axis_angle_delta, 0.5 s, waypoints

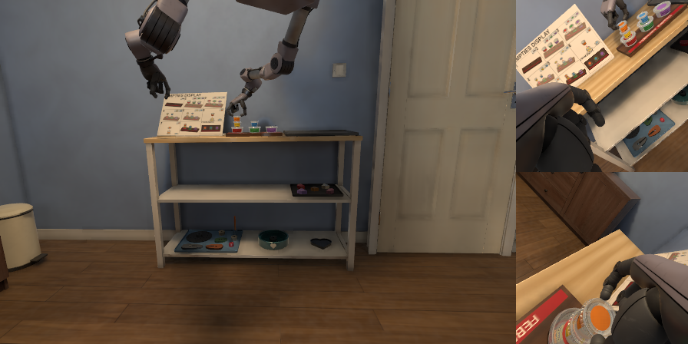R 574 -191 910, 2 0 -100, 43 90 1, 25, tips 14 21 109, 24 75 109, 5 45 62, -12 43 56, -28 40 51. L 391 299 995, 0 0 -100, -71 71 0, 36, tips 15 -11 114, 24 -81 115, 5 -44 74, -11 -40 66, -27 -38 59. Base. Camera -810 666 913, 79 -57 -20, -59 -81 -2

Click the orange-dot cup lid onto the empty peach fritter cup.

right position: 0.0 0.0 0.1; gripper: 2.6; thumb: 0.0 -0.1 0.0; index: 0.0 0.1 0.0; middle: 0.0 0.0 0.0; ring: 0.0 0.0 0.1; little: 0.0 0.0 0.0
left position: 0.0 0.0 0.0; gripper: 3.6; thumb: 0.0 0.0 0.0; index: 0.0 -0.1 0.0; middle: 0.0 0.0 0.0; ring: 0.0 0.0 0.0; little: 0.0 0.0 0.0
base: 0.0 0.0 0.0
